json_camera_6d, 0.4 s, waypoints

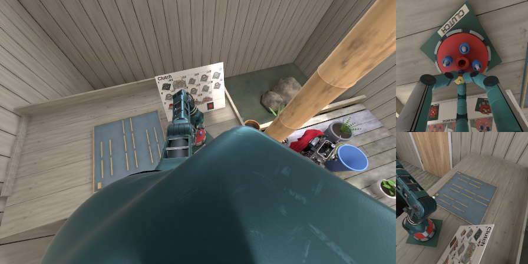R -15 -29 904, 1 46 89, -90 -39 21, 13, tips 0 -17 152, 9 5 151, -14 8 152. Base. Head -53 63. Camera 885, 0 -46 -89
{"arm": {"position": [-0.015, -0.029, 0.904], "rotation": [-0.445, 0.799, -0.405, -0.895, -0.393, 0.208], "gripper": 0.013, "thumb": [0.000, -0.017, 0.152], "index": [0.009, 0.005, 0.151], "middle": [-0.014, 0.008, 0.152]}, "base": [0.000, 0.000, 0.000], "head": [-0.918, 1.097]}

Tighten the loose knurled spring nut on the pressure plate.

{"arm": {"position": [-0.014, -0.028, 0.904], "rotation": [-0.445, 0.798, -0.406, -0.895, -0.393, 0.209], "gripper": 0.012, "thumb": [-0.001, 0.004, 0.140], "index": [-0.008, -0.006, 0.138], "middle": [0.010, -0.009, 0.133]}, "base": [0.000, 0.000, -0.001], "head": [-0.916, 1.097]}
